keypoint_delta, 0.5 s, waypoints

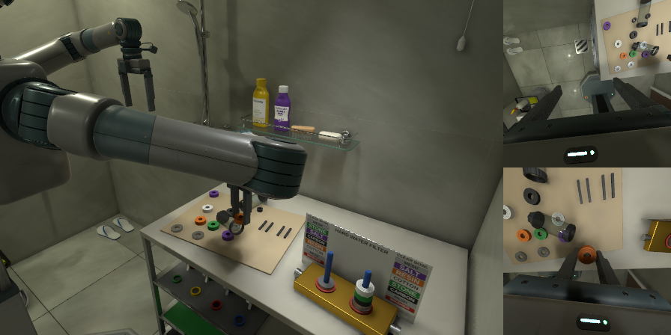R -31 535 792, 0 100 0, 69 0 -72, 43. L -420 233 1082, 0 100 0, 82 0 -57, 128. Base. Camera 678, 0 41 91, 100 -1 0

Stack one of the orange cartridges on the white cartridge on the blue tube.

R676463367504501494500500507 L500500500 B500500500
